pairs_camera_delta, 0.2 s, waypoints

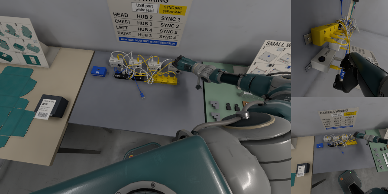R 223 -232 814, 0 -63 77, -100 -2 -1, 15, tips 17 26 107, 18 68 107, 6 44 77, -10 40 66, -21 39 60. Base. Head -18 65. Camera 742, 0 -41 -91

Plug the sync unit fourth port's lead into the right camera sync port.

position x=-2 y=-3 z=-6 rotation rx=+0.2 ry=-0.1 rz=+0.0 grip=+26 thumb thumb_x=-3 thumb_y=-16 thumb_z=+9 index index_x=-4 index_y=+28 index_z=+7 middle middle_x=+0 middle_y=-1 middle_z=+1 ring ring_x=+0 ring_y=+0 ring_z=+1 little little_x=+0 little_y=+0 little_z=+1
